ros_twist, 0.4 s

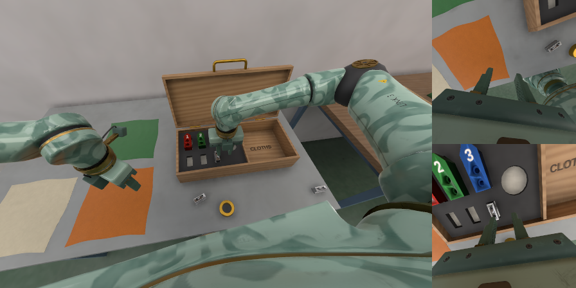R 405 -123 119, 1 0 -100, -14 -99 0, 33. L 331 192 187, 0 0 -100, -62 -79 0, 48. Base. Head -14 54. Camera 120 -17 593, 56 -14 -81, -25 -97 0

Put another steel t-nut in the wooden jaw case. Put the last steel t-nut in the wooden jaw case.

right_twist: {linear: {x: -0.077, y: -0.147, z: 0.020}, angular: {x: -0.01, y: 0.00, z: -0.52}}
right_gripper: {position: 0.033}
left_twist: {linear: {x: -0.016, y: -0.095, z: -0.039}, angular: {x: 0.00, y: 0.00, z: -0.11}}
left_gripper: {position: 0.045}
cmd_vel: {linear: {x: 0.000, y: 0.000}, angular: {z: 0.000}}
head: {pan: 0.00, tilt: 0.00}
